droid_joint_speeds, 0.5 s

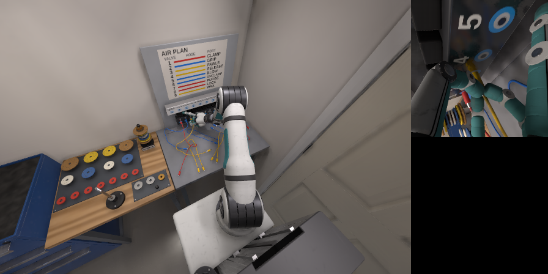R joints 24 53 93 -79 -47 -88, 761 -111 85, 74 46 -49, -67 52 -52, 4, tips 0 -4 127, 98 -32 141, 10 8 132, -10 9 133, -89 -29 145. Torso joints 738. Base. Camera 10 151 820, 57 -29 -77, -45 -89 0

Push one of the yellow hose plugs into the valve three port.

[0.02, -0.05, 0.11, 0.03, -0.02, -0.07, 1.00, 0.000, -0.003, 0.003, 0.000, 0.000, 0.000, 0.002, 0.004, 0.003, -0.002, 0.004, 0.005, -0.002, 0.000, -0.002, 0.000, 0.001, 0.000, 0.000]
